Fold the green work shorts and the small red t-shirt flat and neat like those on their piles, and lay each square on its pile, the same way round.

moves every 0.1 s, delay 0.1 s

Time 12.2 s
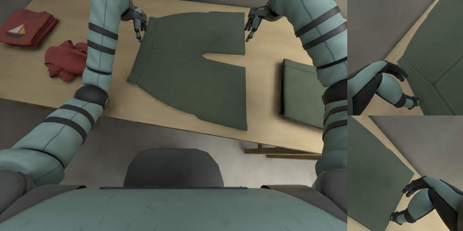C572 R580588369500600500517500599050t513508605i518571605m504571605e611562283 L469588368500600500483500401050t513492605i518429605m504429605e437585292 E500556

hold
hold
R500499502t500504500i500495500m500495500 L496492500500499500500t500496500i500505500m500505500
R501498506 L492484502500498499500
R501497509t500504500 L487478505500496499500t500500499i500501500m500501500
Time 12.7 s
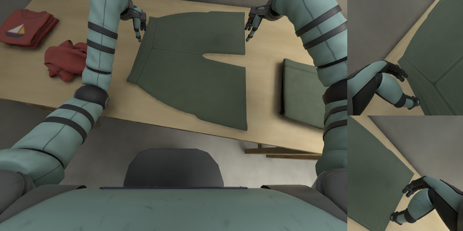C572 R580587370500600500517500599049t513509605i518570605m504570605e611562284 L469586369500600500484500401048t513491605i518430605m504430605e437584292 E500556

R502497512t500507499i500495499m500497499 L483474507501495500500t500492499i500505499m500503499
R503496515t500501500i500499500m500499500 L479474509501494500500t500499500i500501500m500501500
R502496516 L475477511500493500500t500494500i500504500m500503500
R502495516 L472480513500493500500t500501500i500499500m500500501
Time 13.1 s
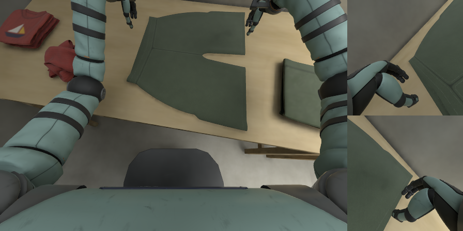C572 R581586376500600500517500599037t513515604i518564605m504565605e607561287 L462576372501600500491500400038t513486604i518435605m504434605e436578296 E500556

R503495515t500499500 L470484514500492500500t500501500i500499500
R503495514 L469488515500492501500m500499500
R502496513 L471491515501493501500
R501496511 L476495513501495500500
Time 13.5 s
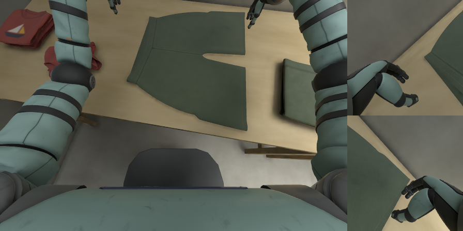C572 R582584383500600499517501599040t513513605i518566605m504566605e602558292 L449568379500600499503499400039t513486604i518435605m504434606e432569300 E500556

R501497507 L481498510500496500500
R501499503 L490499505
hold
L500500498
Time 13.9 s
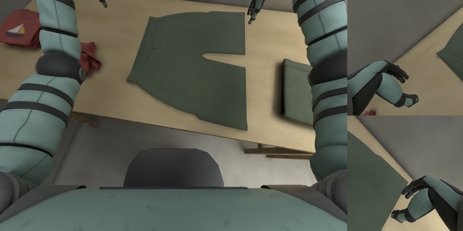C572 R583583387500600500517500599040t513513605i518566605m504566605e598556294 L440567384501600499509499400039t513487604i518435605m504434605e430563301 E500556

hold
hold
R501500498 L500500499 B500500501
R503500497500501500500 B500500502
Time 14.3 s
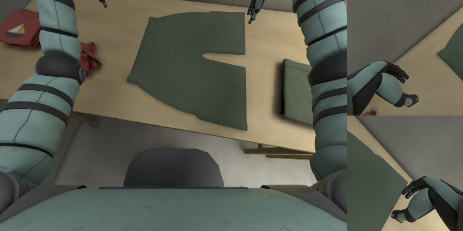C572 R583583387500600500517500599040t513513605i518566605m504566605e598556294 L440567384500600500509500400039t513487604i518435605m504434605e429564301 E500556

R505499496 B500499504
R507500495500501500500 B500499506
R509500494500502500500 B501499508
R510500493500502500500 B501499509
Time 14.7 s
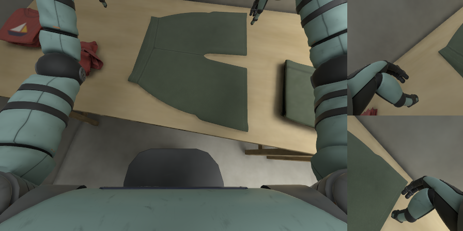C572 R586583385500600500519500598040t513513605i518566605m504566605e600557293 L440567384500600500509500400039t513487604i518435605m504434605e430564301 E500556

R512500492500502500500 B500499511
R515500490500503500500 B500498512
R515499489500503500500 B501498514
R517500489500503500500 B501498515
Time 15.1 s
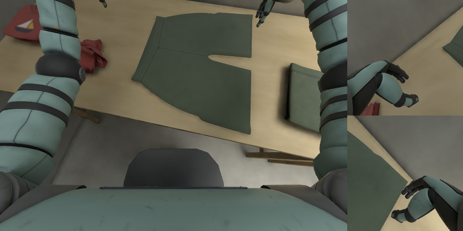C572 R592583382500600500523500597040t513513605i518566605m504566605e605557289 L440567384500600500509500400039t513487604i518435605m504434605e430564301 E500556

R518501488500503500500 B501498516
R519500487500503500500 B501498518
R521499485500504500500 B501497519
R521500484500504500500 B501497520
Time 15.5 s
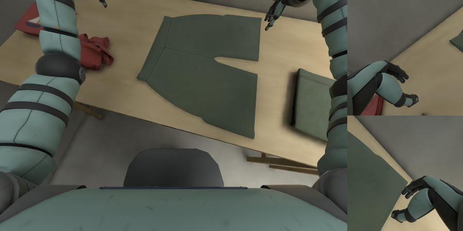C572 R600583377500600500527500596040t513513605i518566605m504566605e611558284 L440567384500600500509500400039t513487604i518435605m504434605e430564301 E500556

R522500484500504500500 B501497521
R522500483500505500500 B501497521
R523500481500505500500 B501497522
R523500480499504500500 B501498523
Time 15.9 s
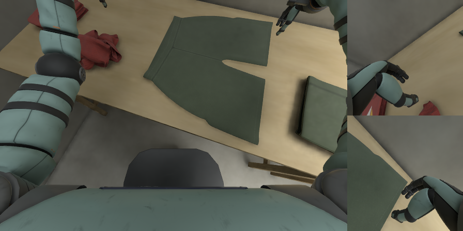C572 R610583369500600501534499594040t513513605i518566605m504566605e618557277 L440567384500600500509500400039t513487604i518435605m504434605e430564301 E500556

R523500480499504500500 B501497523
R523499480500505500500 B501497523
R523500479500505500500 B501497524
R522500478500505500500 B501497524
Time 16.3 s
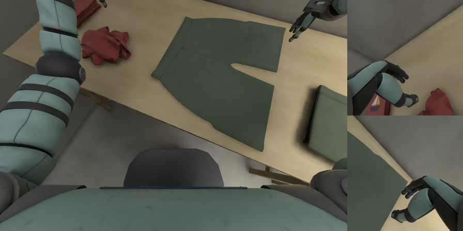C572 R621583361500600500541500591040t513513605i518566605m504566605e625556268 L440567384500600500509500400039t513487604i518435605m504434605e430564301 E500556

R522500478500505500500 B501497524
R522500478500505500500 B501497523
R521500478500505500500 B501497523
R519500478499504500500 B501497522
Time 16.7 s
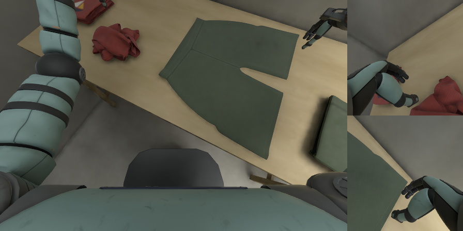C572 R631583351500600501548499588040t513513605i518566605m504566605e631552258 L440567384500600500509500400039t513487604i518435605m504434605e430564301 E500556

R519500477499504500500 B501497522
R518499478500504500500 B501497521
R517499479500504500500 B501497521
R516500480500504500500 B501497520
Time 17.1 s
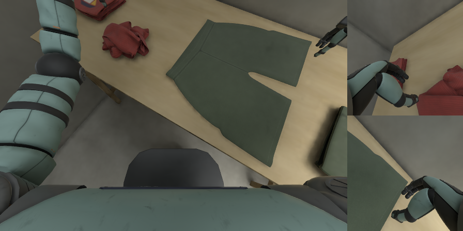C572 R639583342500600500553500585040t513513605i518566605m504566605e635546248 L440567384500600500509500400039t513487604i518435605m504434605e430564301 E500556

R515500480500504500500 B501498518
R514500481500504500500 B501498517
R512499482500503500500e500476487 B501498516
R511499483499503500500 B501498515
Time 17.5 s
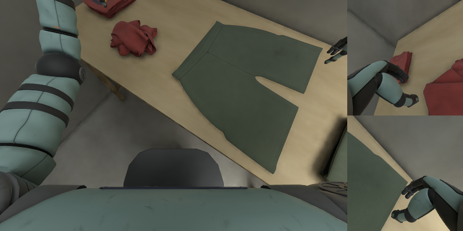C572 R646583334500600501558500582040t513513605i518566605m504566605e636538240 L440567384500600500509500400039t513487604i518435605m504434605e430564301 E500556

R510500484499503500500 B501498514
R508501486500502500500 B500498512
R506500488500502500500 B500499510
R506499489500502500500 B501499509
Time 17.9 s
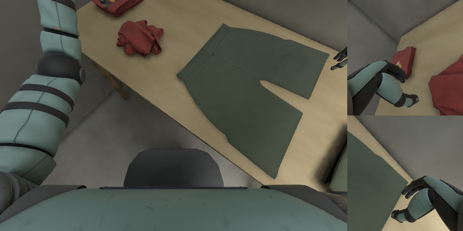C572 R650584328500600500561500579040t513513605i518566605m504566605e636529235 L440567384500600500509500400039t513487604i518435605m504434605e430564301 E500556

R505499491 B501499507
R504500493500501500500 B500499505
R502500494 B500499504
hold
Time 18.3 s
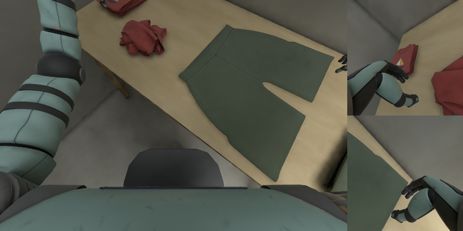C572 R652583325499600500562500578040t513513605i518566605m504566605e637533232 L440567384500600500509500400039t513487604i518435605m504434605e429564301 E500556

hold
hold
hold
R500499498
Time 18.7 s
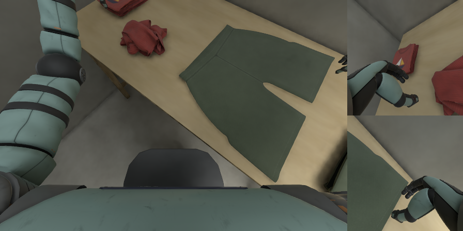C572 R652584325500600500562500578040t513513605i518566605m504566605e637534232 L440567384500600500509500400039t513487604i518435605m504434605e429564301 E500556

hold
hold
R499500499
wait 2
R504500505
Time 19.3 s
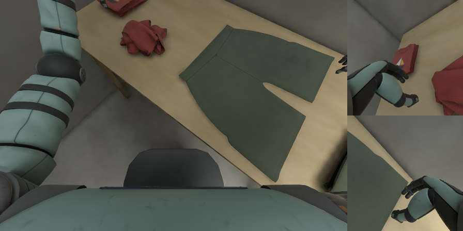C572 R652584325500600500562500578040t513513605i518566605m504566605e637534232 L440567384500600500509500400039t513487604i518435605m504434605e429564301 E500556

R509501512
R513500514e497493519
R515499515e502521516
R515502518e502533519
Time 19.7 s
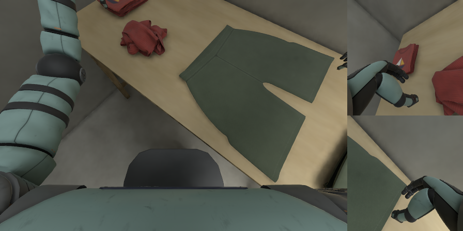C572 R657584330499600500562500578040t513513605i518566605m504566605e636530237 L440568384500600500509500400039t513487604i518435605m504434605e429564301 E500556

R517506522e498538526
R519507526
R520507527
R519510525
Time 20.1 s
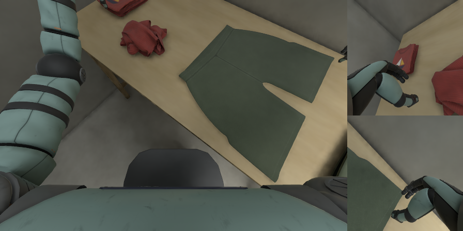C572 R665586341499600500562501578040t513513605i518566605m504566605e635545248 L440567384500600500509500400039t513487604i518435605m504434605e429564301 E500556

R517514522
R515517519
R512516514
R508513509
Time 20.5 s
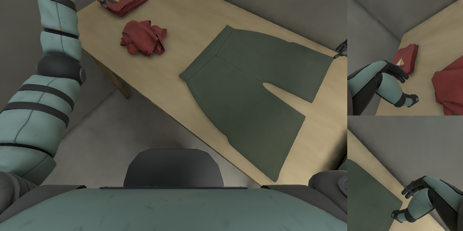C572 R673593351499600500562501578040t513513605i518566605m504566605e628553264 L440567384500600500509500400039t513487604i518435605m504434605e429564301 E500556

R504507504
hold
hold
hold
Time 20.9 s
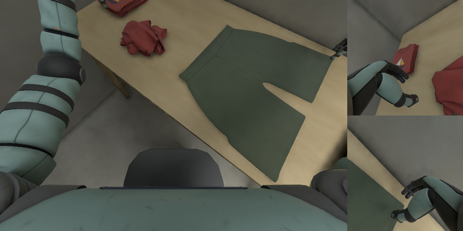C572 R674596353499600500562500578040t513513605i518566605m504566605e624554270 L440567384500600500509500400039t513487604i518435605m504434605e429564301 E500556

R500502499
R500504499
R499506499
R500507499
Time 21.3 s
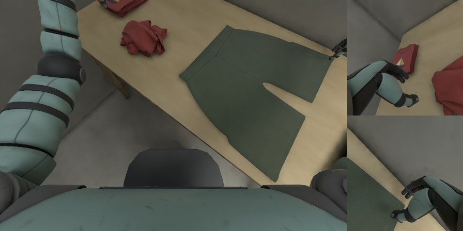C572 R675597353499600500562500578040t513513605i518566605m504566605e624555270 L440567384500600500509500400039t513487604i518435605m504434605e429564301 E500556

R501508499
R500508499
R500506499
R500504498500500499500
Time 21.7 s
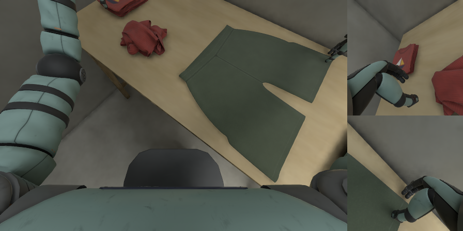C572 R675601353499600500562500578040t513513605i518566605m504566605e623556271 L440567384500600500509500400039t513487604i518435605m504434605e429564301 E500556

R499503498
hold
hold
R500502500499500501500t499502500i500497500m500497500
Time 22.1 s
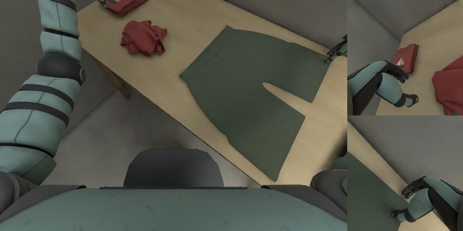C572 R675601353500600500562500578039t513514604i518566605m504566605e624557271 L440568384500600500509500400039t513487604i518435605m504434605e429564301 E500556

R500502500498500502500t499505500i500495500m500495500
R500502499i500495500m500495500
Rt500505500i500495500m500495500
Rt500505500i500494500m500495500
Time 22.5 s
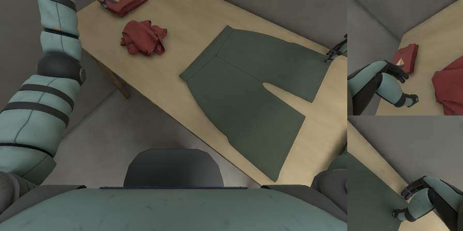C572 R675601353498600498562503578033t513515605i518562606m504561605e622556274 L440568384500600500509500400039t513487604i518435605m504434605e429564301 E500556

Rt500505500i500494500m500495500
Rt500506500i500494500m500495500
Rt500506500i500494500m500495500
Rt500507500i500494500m500495500
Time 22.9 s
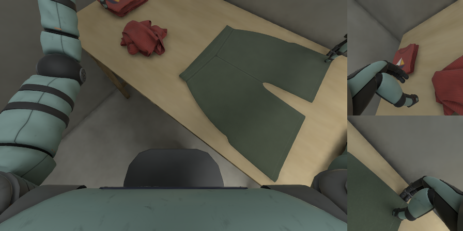C572 R675601353498600498562503578025t513517605i518555606m504555605e622556274 L440568384500600500509500400039t513487604i518435605m504434605e429564301 E500556

Rt500503500i500494500m500495500
Rt500502499i500494500m500495500
Ri500493500m500494500
Ri500493499m500494499
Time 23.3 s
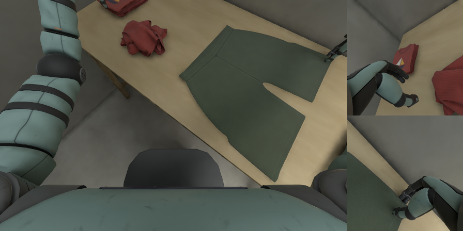C572 R675601353498600498562503578018t513518605i518548606m504549606e622556274 L440568384500600500509500400039t513487604i518435605m504434605e429564301 E500556

Ri500493499m500494500
Ri500494499m500495500
R500502499i500496499m500495500
Rt500504500i500499500m500499500
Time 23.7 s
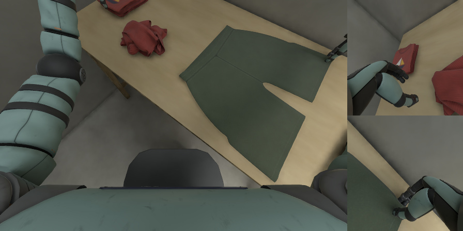C572 R675601353498600498562503578011t513517605i518540605m504542606e622556274 L440567384500600500509500400039t513487604i518435605m504434605e429564301 E500556

Rt501519496i499492496m500495497
Rt503532489i497484491m501491494
Rt504539483i496479487m501488493
hold
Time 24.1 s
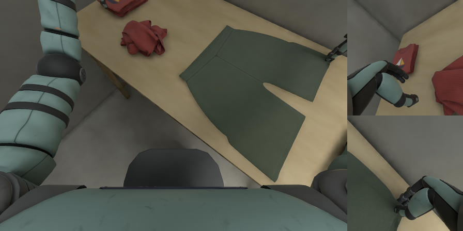C572 R675601353498600498562503578002t513523604i518537604m502539604e622556274 L440567384500600500509500400039t513487604i518435605m504434605e429564301 E500556

Rt504535483m502488494
Rt504536482i496479486m502487493
hold
R499498498t504537482
R498492496501500499500
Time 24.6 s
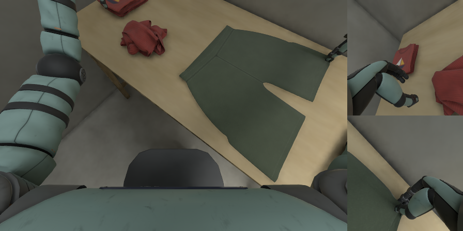C572 R675601353498600498562503578001t513524604i518537604m503538605e622556274 L440567384500600500509500400039t513487604i518435605m504434605e429564301 E500556

R496484494502500498500
R493479491503500498500
R491477489504500498500
R489479487503500498500
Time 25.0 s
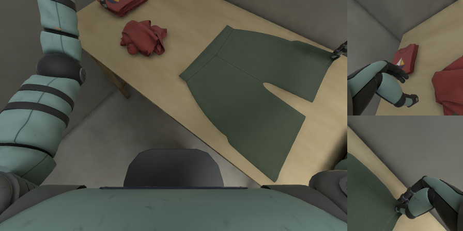C572 R673595351501600501563499578001t513525604i518538604m503539606e627555265 L440567384500600500509500400039t513487604i518435605m504434605e429564301 E500556

R488481486503500498500
R487482485503500498500
R486482483502500499500
R485483482502500499500
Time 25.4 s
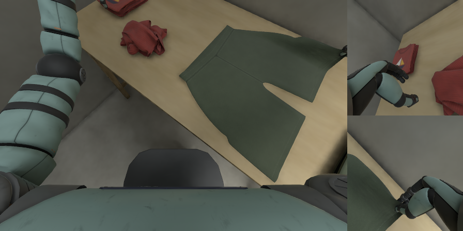C572 R669586345505600506562493578001t513525604i518538604m503539606e633550253 L440567384500600500509500400039t513487604i518435605m504434605e429564301 E500556

R484484480502500499500
R483485479502500499500e503462475
R482487480503500498500e497448479
R481490483502499499500e484427491
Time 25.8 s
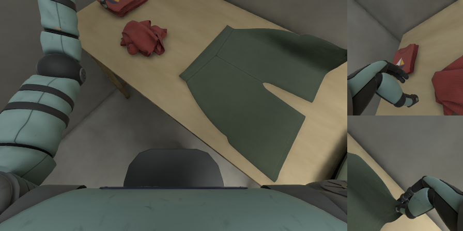C572 R662580338507599509562488577001t513525604i518538604m503539606e636537241 L440568384500600500509500400039t513487604i518435605m504434605e429564301 E500556

R481492482501499499500e474425500
R482491478502500499500
R485493476502501500500
R486496480501501500500
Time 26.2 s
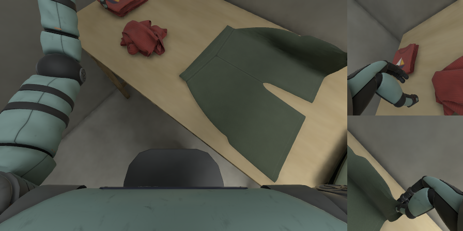C572 R654576329510599513561484577001t513525604i518538604m503539606e627507238 L440568384500600500509500400039t513487604i518435605m504434605e429564301 E500556

R489498486
R494499493500500500500
hold
hold
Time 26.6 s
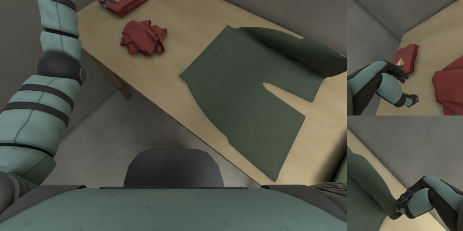C572 R649575324511598514562483577001t513525604i518538604m503539606e622499236 L440567384500600500509500400039t513487604i518435605m504434605e429564301 E500556

hold
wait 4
R499500499
R497500502500499500500 B500500498
R493500507500498500500 B500500493
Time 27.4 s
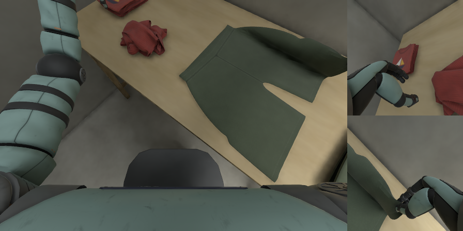C572 R649575324510599513562483577001t513525604i518538604m503539606e622499236 L440567384500600500509500400039t513487604i518435605m504434605e429564301 E500556

R490500511501497500500 B500500488
R488499513501497500500 B500500485
R487499514500497500500 B500501484
R488500512500497500500 B500501486
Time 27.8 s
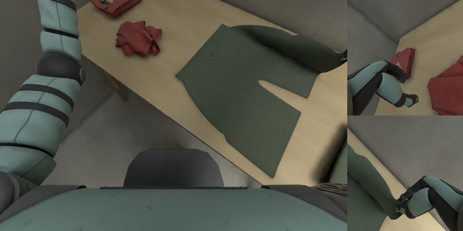C572 R644575329510599514558483579001t513525604i518538604m503539606e624502238 L440567384500600500509500400039t513487604i518435605m504434605e429564300 E500556

R490500508 B500500490
R495499503 B500500495
hold
hold
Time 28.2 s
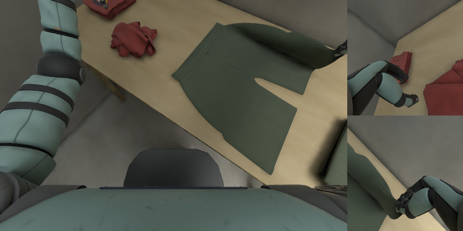C572 R641575333510599514557483580001t513525604i518538604m503539606e626507239 L440567384500600500509500400039t513487604i518435605m504434605e429564301 E500556

hold
hold
hold
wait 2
Re507511496
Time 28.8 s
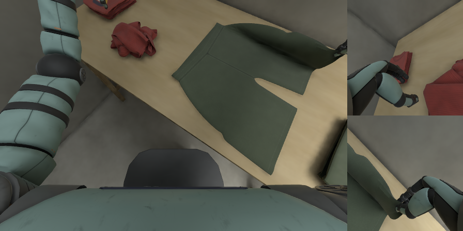C572 R641575333510599514557483580001t513525604i518538604m503539606e626507239 L440567384500600500509500400039t513487604i518435605m504434605e429564301 E500556

Re512519493
Re511519495
Re509516496
hold
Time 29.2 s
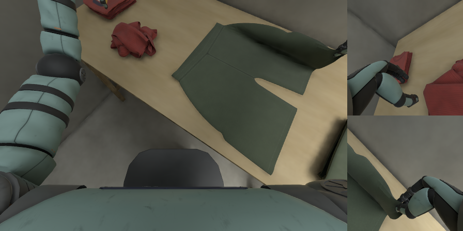C572 R641575333509599514557483580001t513525604i518538604m503539606e630512237 L440567384500600500509500400039t513487604i518435605m504434605e429564301 E500556

Re504509499
hold
Re503507500
hold
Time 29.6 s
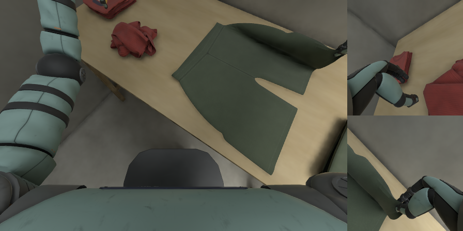C572 R642575332510599514557483580001t513525604i518538604m503539606e632515236 L440567384500600500509500400039t513487604i518435605m504434605e429564301 E500556

hold
Re503506500
hold
hold
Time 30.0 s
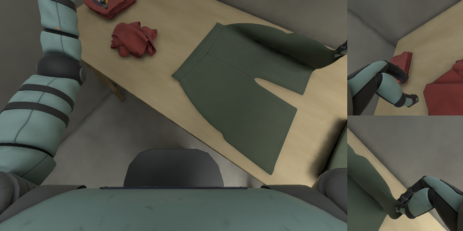C572 R641575333509598515557483580001t513525604i518538604m503539606e633518235 L440568384500600500509500400039t513487604i518435605m504434605e429564301 E500556

Re502505501
hold
hold
Re502503500
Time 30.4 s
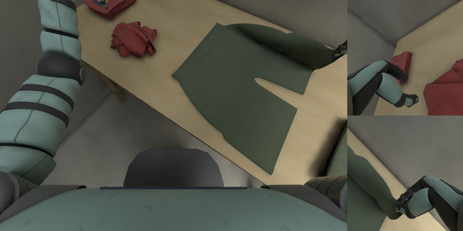C572 R641575333510599514557483580001t513525604i518538604m503539606e633519235 L440567384500600500509500400039t513487604i518435605m504434605e429564301 E500556

hold
hold
Re502503501
hold
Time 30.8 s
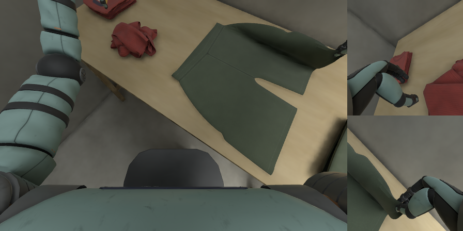C572 R641575332510599514557483580001t513525604i518538604m503539606e633520235 L440567384500600500509500400039t513487604i518435605m504434605e429564301 E500556

hold
hold
hold
hold
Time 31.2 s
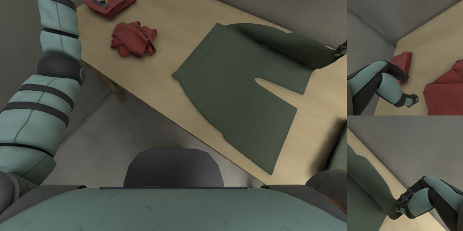C572 R641575333510599514557483580001t513525604i518538604m503539606e634521235 L440567384500600500509500400039t513487604i518435605m504434605e429564301 E500556

R498499500
R497499501 B500500498
R497500502500499500500 B500500497
R496500503 B500500496
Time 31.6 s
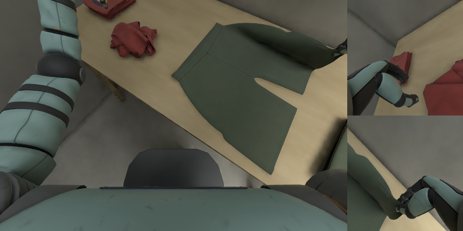C572 R641575333510599514557483580001t513525604i518538604m503539606e634520235 L440567384500600500509500400039t513487604i518435605m504434605e429564301 E500556

R494499504500499500500 B500500495
R493499506500498500500 B500500493
R493500507 B500500492
R491500508500498500500 B500500491
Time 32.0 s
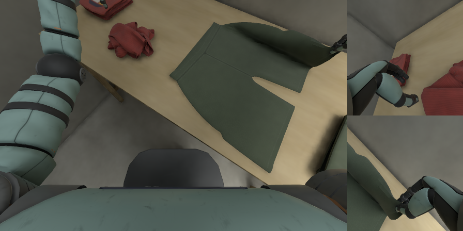C572 R638575336509599514555483582001t513525604i518538604m503539606e633520238 L440567384500600500509500400039t513487604i518435605m504434605e429564301 E500556

R489500509 B500500489
R489500509501498500500 B500500488
R488499510501497500500 B500500487
R486499511500497500500 B500501486
